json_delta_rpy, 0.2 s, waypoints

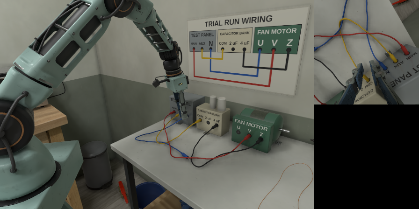R 466 422 93, 17 4 -98, -24 97 0, 22. Base. Camera 330 -382 447, 3 94 -35, 100 -6 -8

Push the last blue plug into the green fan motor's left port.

{"arm": {"position": {"x": -7.5, "y": -30.4, "z": 1.0}, "rotation": {"roll": -0.1, "pitch": 0.5, "yaw": -14.5}}}
